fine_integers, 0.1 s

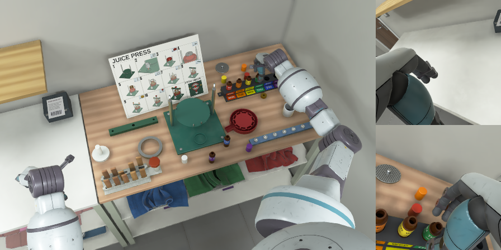R 320 -1010 90, 1 -1 -100, 42 -91 1, 45, tips 22 25 153, 34 90 155, 9 91 154. L 808 -34 291, 0 0 -100, -100 0 0, 119, tips 21 13 152, 30 -130 154, 6 -130 154. Base. Camera 157 163 1406, 23 -48 -84, -91 -41 -1
31989,-101018,9042,30614,6722,101,4484,2163,2526,15315,3365,9035,15474,925,9065,15426,80813,-3395,29053,22215,-22211,-6,11900,2142,1349,15195,2992,-12960,15360,582,-13012,15448,0,0,0

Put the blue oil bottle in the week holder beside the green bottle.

32123,-98201,12942,30633,6722,64,4552,2181,2476,15315,3409,9100,15471,921,9090,15422,80792,-3355,29058,22217,-22212,-4,11900,2134,1347,15195,2996,-12955,15362,582,-13005,15449,0,8,2
